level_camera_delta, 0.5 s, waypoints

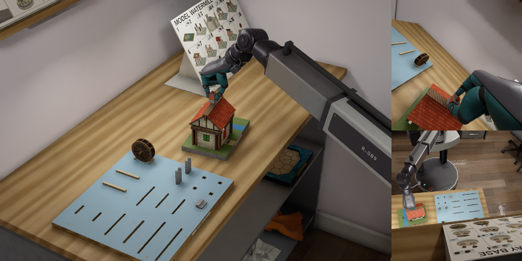R 38 923 1562, -2 100 2, -90 -2 43, 0, tips 16 34 122, 16 61 122, 7 33 70, -8 28 64, -17 31 56. Base. Camera 1954, -1 56 83, 100 2 0

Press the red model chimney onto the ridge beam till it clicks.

R501505499500499500501t504528487i505472489m500500500r500500498l501500501
